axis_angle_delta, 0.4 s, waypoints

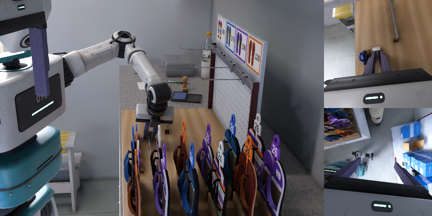R 311 -312 1345, 0 0 -100, 0 -100 0, 128. L 292 450 940, -29 47 -83, 92 39 -10, 19. Base. Camera 702 -836 1572, -25 90 -36, 96 28 1

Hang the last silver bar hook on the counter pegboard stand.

right position: 0.0 0.0 0.0
left position: -0.1 0.0 0.0; gripper: 0.0
base: 0.0 0.0 0.0
